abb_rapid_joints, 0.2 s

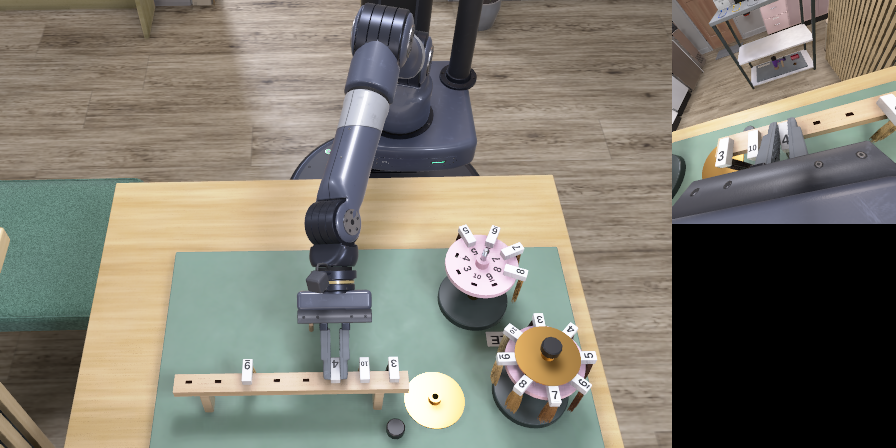R joints 16 50 53 33 25 140, 805 -155 110, 83 1 -55, 1 -100 0, 14. Torso joints 268. Base. Camera 1304 -160 1144, -60 1 -80, 1 100 0
MoveAbsJ [15.6,50.0,53.2,33.0,25.0,140.4], vmax, fine, tool0;
g_MoveTo 13.6;
Set_torso [268.1];
Set_base [0.0,0.0,0.0];

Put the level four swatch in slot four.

MoveAbsJ [15.7,48.4,53.3,31.6,26.2,141.9], vmax, fine, tool0;
g_MoveTo 9.0;
Set_base [-0.1,0.1,0.0];
